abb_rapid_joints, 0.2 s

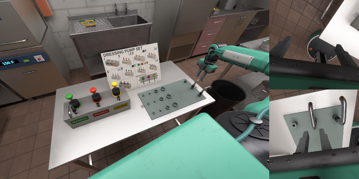R joints 65 92 -79 82 -84 76 -97, 431 -727 127, 1 5 -100, -100 8 -1, 26. L joints 96 78 -85 122 97 -98 60, 449 391 276, 0 0 -100, 26 -97 0, 110. Torso joints 668. Base. Head -27 48. Camera 123 -37 649, 59 -30 -75, -46 -89 0
T_ROB_R: MoveAbsJ [65.0,92.1,-78.8,81.9,-84.3,76.4,-96.5], vmax, fine, tool0;
T_ROB_R: g_MoveTo 26.3;
T_ROB_L: MoveAbsJ [95.6,77.7,-85.4,122.3,96.5,-98.0,60.0], vmax, fine, tool0;
T_ROB_L: g_MoveTo 110.0;
Set_torso [668.3];
Set_base [0.0,0.0,0.0];
Set_head [-27.2,48.3];

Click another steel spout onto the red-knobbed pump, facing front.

T_ROB_R: MoveAbsJ [63.3,91.6,-80.0,81.9,-84.1,73.0,-95.8], vmax, fine, tool0;
Set_base [0.0,0.2,0.0];
Set_head [-27.1,48.3];
